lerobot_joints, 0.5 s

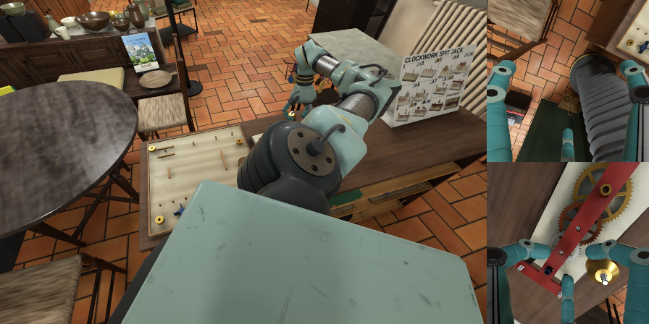R joints 112 120 -112 71 -139 119 141, 30 -730 118, -15 18 -97, 64 -73 -23, 51, tips 0 -33 134, 29 17 134, -29 16 134. L joints 112 20 -93 91 -107 115 -56, 488 56 375, 0 0 -100, 0 -100 0, 142, tips 0 82 147, 71 -41 147, -71 -41 147. Torso joints 391. Base. Head -71 53. Camera 48 -74 658, 19 -57 -80, -95 -33 0
{"right_j1.pos": 111.7, "right_j2.pos": 120.2, "right_j3.pos": -112.0, "right_j4.pos": 70.5, "right_j5.pos": -139.0, "right_j6.pos": 119.3, "right_j7.pos": 141.0, "right_grip.pos": 36, "right_thumb_x.pos": 0.0, "right_thumb_y.pos": -33.4, "right_thumb_z.pos": 134.1, "right_index_x.pos": 28.7, "right_index_y.pos": 17.0, "right_index_z.pos": 133.8, "right_middle_x.pos": -28.7, "right_middle_y.pos": 16.3, "right_middle_z.pos": 134.0, "left_j1.pos": 111.7, "left_j2.pos": 19.8, "left_j3.pos": -93.5, "left_j4.pos": 91.1, "left_j5.pos": -107.4, "left_j6.pos": 114.5, "left_j7.pos": -56.5, "left_grip.pos": 100, "left_thumb_x.pos": 0.0, "left_thumb_y.pos": 82.0, "left_thumb_z.pos": 146.6, "left_index_x.pos": 71.1, "left_index_y.pos": -41.0, "left_index_z.pos": 146.5, "left_middle_x.pos": -71.1, "left_middle_y.pos": -41.1, "left_middle_z.pos": 146.5, "t1.pos": 391.2, "forward.pos": 0.0, "left.pos": 0.0, "turn_left.pos": 0.0, "pan.pos": -71.0, "tilt.pos": 53.0}

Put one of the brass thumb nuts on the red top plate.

{"right_j1.pos": 104.1, "right_j2.pos": 119.3, "right_j3.pos": -107.7, "right_j4.pos": 89.3, "right_j5.pos": -138.8, "right_j6.pos": 115.5, "right_j7.pos": 119.6, "right_grip.pos": 35, "right_thumb_x.pos": 0.0, "right_thumb_y.pos": -33.1, "right_thumb_z.pos": 133.6, "right_index_x.pos": 28.4, "right_index_y.pos": 16.9, "right_index_z.pos": 133.7, "right_middle_x.pos": -28.6, "right_middle_y.pos": 16.2, "right_middle_z.pos": 134.1, "left_j1.pos": 111.7, "left_j2.pos": 19.8, "left_j3.pos": -93.5, "left_j4.pos": 91.1, "left_j5.pos": -107.4, "left_j6.pos": 114.5, "left_j7.pos": -56.5, "left_grip.pos": 100, "left_thumb_x.pos": 0.0, "left_thumb_y.pos": 82.0, "left_thumb_z.pos": 146.6, "left_index_x.pos": 71.1, "left_index_y.pos": -41.0, "left_index_z.pos": 146.5, "left_middle_x.pos": -71.1, "left_middle_y.pos": -41.1, "left_middle_z.pos": 146.5, "t1.pos": 391.1, "forward.pos": 0.0, "left.pos": 0.0, "turn_left.pos": 0.0, "pan.pos": -71.0, "tilt.pos": 53.0}
